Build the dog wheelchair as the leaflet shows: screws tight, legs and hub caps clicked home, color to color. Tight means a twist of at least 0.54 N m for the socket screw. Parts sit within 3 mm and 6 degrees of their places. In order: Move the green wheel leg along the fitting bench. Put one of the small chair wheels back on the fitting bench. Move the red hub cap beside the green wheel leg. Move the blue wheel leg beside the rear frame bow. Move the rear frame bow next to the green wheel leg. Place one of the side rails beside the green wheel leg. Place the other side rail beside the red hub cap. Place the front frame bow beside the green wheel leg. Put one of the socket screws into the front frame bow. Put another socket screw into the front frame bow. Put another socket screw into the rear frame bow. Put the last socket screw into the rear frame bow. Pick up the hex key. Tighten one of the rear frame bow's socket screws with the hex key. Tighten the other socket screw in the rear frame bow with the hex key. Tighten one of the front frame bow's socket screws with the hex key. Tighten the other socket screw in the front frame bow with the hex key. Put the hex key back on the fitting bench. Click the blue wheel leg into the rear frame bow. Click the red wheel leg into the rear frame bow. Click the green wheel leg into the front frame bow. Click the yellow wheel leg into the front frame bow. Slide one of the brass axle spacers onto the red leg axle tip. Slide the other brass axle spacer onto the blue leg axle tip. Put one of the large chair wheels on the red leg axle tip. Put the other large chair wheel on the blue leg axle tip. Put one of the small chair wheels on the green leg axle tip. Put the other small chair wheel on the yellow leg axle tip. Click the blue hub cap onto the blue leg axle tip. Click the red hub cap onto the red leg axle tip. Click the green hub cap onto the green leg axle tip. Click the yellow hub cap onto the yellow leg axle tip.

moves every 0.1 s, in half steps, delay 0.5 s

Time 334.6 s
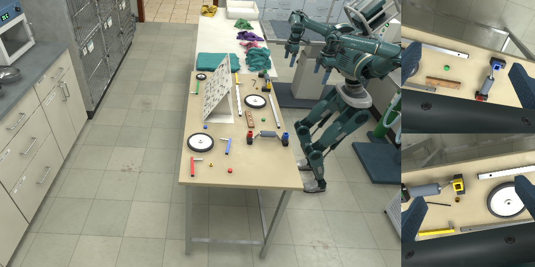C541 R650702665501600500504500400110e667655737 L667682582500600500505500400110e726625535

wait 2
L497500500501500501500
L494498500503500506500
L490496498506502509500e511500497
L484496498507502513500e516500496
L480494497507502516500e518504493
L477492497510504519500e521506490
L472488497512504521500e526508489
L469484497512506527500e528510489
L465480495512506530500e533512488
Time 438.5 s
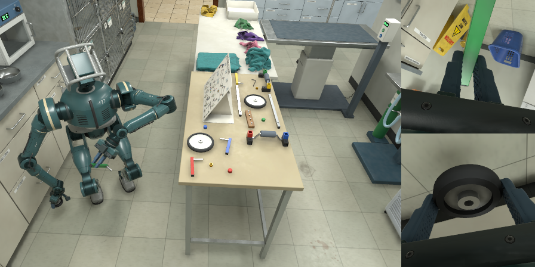C541 R261922539466594505484500401078e263797524 L377765487444562445581526447015e464719566

R500458500e500458500 L500458500e500458500
R500460500e501460501 L500460500e500458500
R500460500e501458501 L500458500e500458500
R500456500e499458499 L500456500e500458500
R500456500e499456499 L500456500e500458500
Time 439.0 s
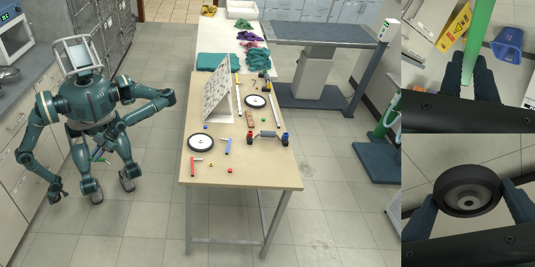C541 R261910539466594505484500401078e263785524 L377754487444561445581526447015e464708566

R500458500e500458500 L500458500e500458500
R500460500e500460500 L500460500e500458500
R500460500e500460500 L500460500e500460500
R500460500e503460500 L500460500e500460500
R500460500e503460500 L500460500e500460500
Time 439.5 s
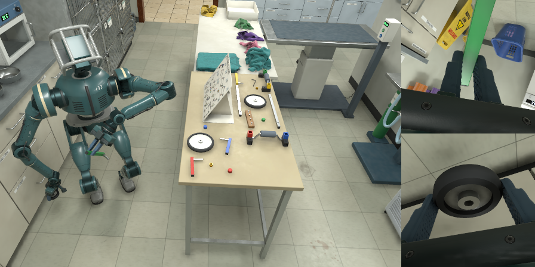C541 R261898539466594505484500401078e263774523 L377742487444562445581526447015e464696566

R500462500e503460503 L500462500e500460500
R500468500e507464504 L499468501e500462500
R500474500e508472506 L499476501e500470500
R500484500e506482503 L500484500e500482500
R500492500
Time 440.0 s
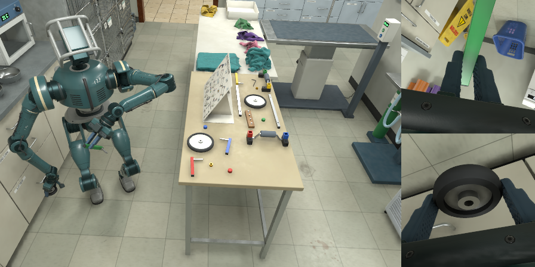C541 R261888539466594506484500401078e263763524 L377731487444562445581526447015e464685566

hold
hold
hold
R509492477500496500500 L515498507504492499500
R516482451500492500500 L532498513511484497500
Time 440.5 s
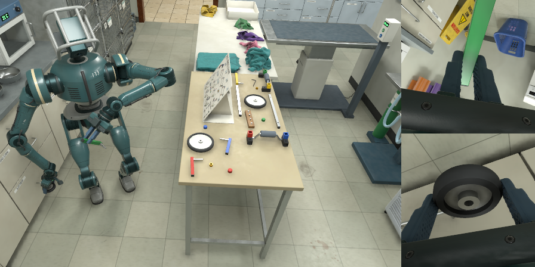C541 R261881539466594506484500401078e265757525 L377725487444561445581526447015e464679566

R524472421500490497500 L551500520518474496500
R531464403500486497500 L565500529524468493500
R538454390500482497500 L577500536527460493500
R544446387501480496500 L586502539531454495500e513468548
R547440387501480496500 L590502541531452495500e511468548
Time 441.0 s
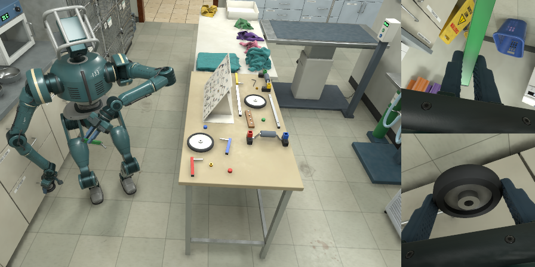C541 R263879534466594504487500401078e264756521 L381725488448564444584527453015e465678568

R548436395501480496500 L590500541530452496500e509474547
R549430399503478497500 L591500542528450498500
R552424405503476497500 L590500544530450499500
R555418407503474497500 L588500545528450500500
R558414413504474496500 L588500545528450500500
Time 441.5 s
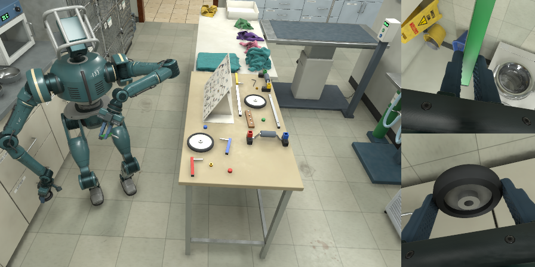C541 R274867505469595500503501400078e263745507 L401725498472580447595530495015e469671580

R560410422504472496500 L588498545527448502500e507492541
R562406429503470497500 L588498545525448503500e504494538
R565402434504468499500e508452468 L590498546525448503500e507500535
R564398440506468497500 L590498546525448503500e505504531
R566398450506466497500 L587498546524448505500e504504530
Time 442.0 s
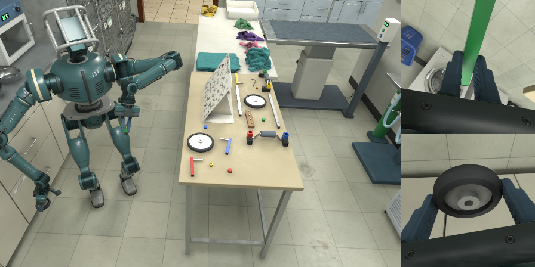C541 R288846480473596496526503403078e262732496 L425725510494592462586524545015e472668592

R567394457503464497500 L584496546524450505500e504506527
R566392464503464497500 L576498543521456505500e503506520
R567390468503462497500 L566498536518462504500
R570388474503460497500 L549498528513470504500
R570388483500458497500 L532498519508480503500
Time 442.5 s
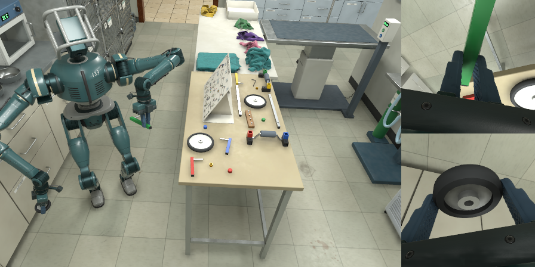C541 R304822464477597493551506414078e263719488 L447724521503598481557513581015e473669602

R568386490500456497500 L517498509
R568384495499454496500 L506500503503498500500
R569386502497452497500 L500500500
R571384509496450496500
R568384518494450494500e521456488
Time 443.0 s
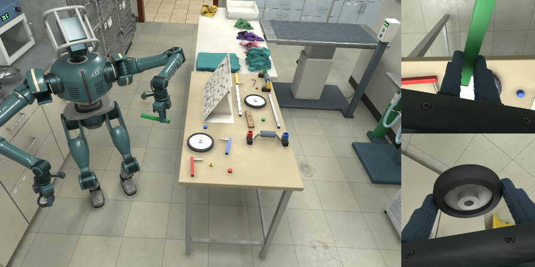C541 R322792455484598488578505438078e266709484 L464724531502600499524501597015e474670606

R565384524493448496500e520452489
R563384531490444496500
R559388538489444497500
R552396542487446498500
R545406543487450498500
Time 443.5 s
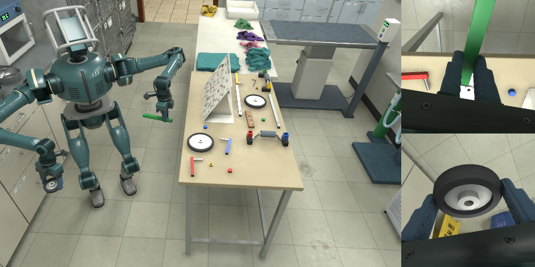C541 R341761456495598480598501479078e271698480 L465724532502600501522499598015e474670606

R531430534490462498500
R521452524494474500500
R510478513497486500500
hold
hold
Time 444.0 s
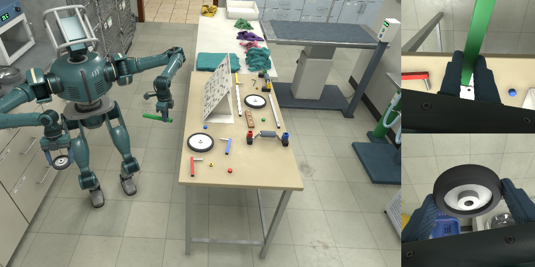C541 R357731465510595472596498529078e277687478 L465724532502600501522499598015e474670606

hold
B501499501
B504497504
B510494507
R500500497 B517491511
